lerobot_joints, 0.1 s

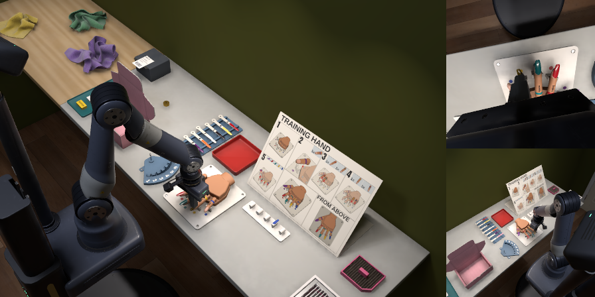R joints 23 23 116 -1 41 -29, 348 -124 58, 0 -1 -100, -10 99 -1, 0. Torso joints 503. Base. Camera -288 -1006 1444, 46 52 -72, 75 -66 -1
{"j1.pos": 23.1, "j2.pos": 23.0, "j3.pos": 116.0, "j4.pos": -0.6, "j5.pos": 40.6, "j6.pos": -28.6, "grip.pos": 0, "t1.pos": 503.1, "forward.pos": 0.0, "left.pos": 0.0, "turn_left.pos": 0.0}

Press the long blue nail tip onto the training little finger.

{"j1.pos": 23.8, "j2.pos": 22.0, "j3.pos": 114.8, "j4.pos": 0.1, "j5.pos": 42.7, "j6.pos": -26.3, "grip.pos": 17, "t1.pos": 503.1, "forward.pos": 0.0, "left.pos": -0.1, "turn_left.pos": 0.0}
